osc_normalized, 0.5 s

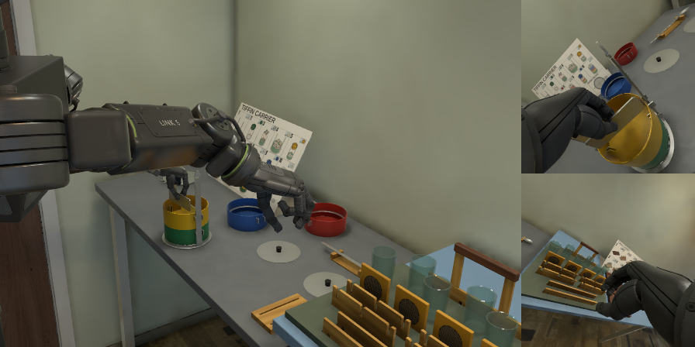R 544 -141 421, 20 4 -98, 96 21 21, 19, tips 13 24 105, 20 55 106, 6 55 106, -8 33 56, -18 33 50. L 266 554 142, 7 6 -100, -80 -59 -10, 0, tips 14 -35 104, 20 -45 105, 7 -44 105, -8 -35 47, -18 -35 43. Base. Camera 503 -918 820, 0 93 -38, 100 1 2

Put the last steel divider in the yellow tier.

[0.000, 0.000, 0.000, 0.000, 0.000, 0.000, 0.55, 0.000, 0.000, 0.000, 0.000, 0.000, 0.000, 0.000, 0.000, 0.000, 0.000, 0.000, 0.000, 0.000, 0.000, 0.000, -0.003, -0.001, -0.093, 0.037, -0.005, -0.032, 1.00, 0.000, 0.000, 0.000, 0.000, 0.000, 0.000, 0.000, -0.014, 0.011, -0.006, -0.011, -0.004, 0.000, 0.000, 0.000, 0.000, 0.000, 0.000]
